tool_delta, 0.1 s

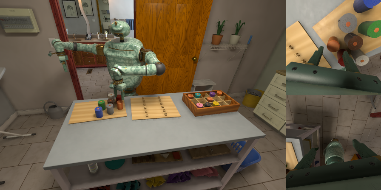R -702 460 1169, 0 100 1, -48 -1 88, 110. L -166 555 849, 0 100 0, -83 0 55, 58. Base. Camera 1492, 1 53 85, 100 -2 0

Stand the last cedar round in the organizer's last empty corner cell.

R500500500 L500500507500501500500
